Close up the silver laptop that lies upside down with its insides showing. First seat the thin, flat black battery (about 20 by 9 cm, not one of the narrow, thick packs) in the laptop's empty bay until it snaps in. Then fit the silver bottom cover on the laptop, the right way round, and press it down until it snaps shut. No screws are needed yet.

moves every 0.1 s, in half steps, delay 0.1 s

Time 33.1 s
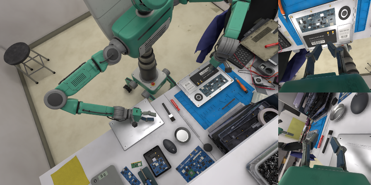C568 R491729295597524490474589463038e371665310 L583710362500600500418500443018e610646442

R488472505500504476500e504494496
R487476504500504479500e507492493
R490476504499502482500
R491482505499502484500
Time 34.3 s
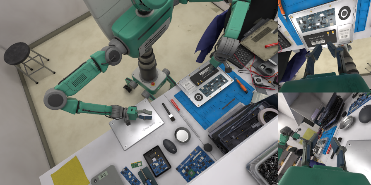C568 R486722297599500485495594465038e372663310 L583710362500600500418500443018e610646442

R419520536514512495500e495470513
R412524540514514495500e495470510
R405524541516516494500
R403524542516516494500
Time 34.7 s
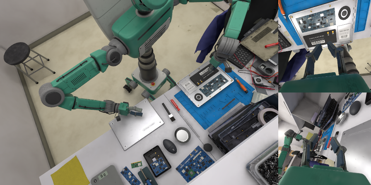C568 R468728304597499475495597476038e370656312 L583710362500600500418500443018e610646442

R402526544516516494500
R403528542517514495500
R408534541519514494500
R415544537517516492500
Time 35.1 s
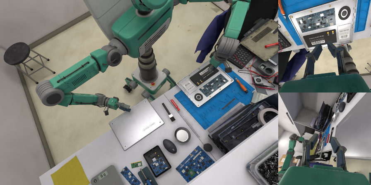C568 R447734312593500464496599489038e370656313 L583710362500600500418500443018e610647442

R436560528513514494500
R462574518512510495500
R484572509509508498500
R496560504506506497500
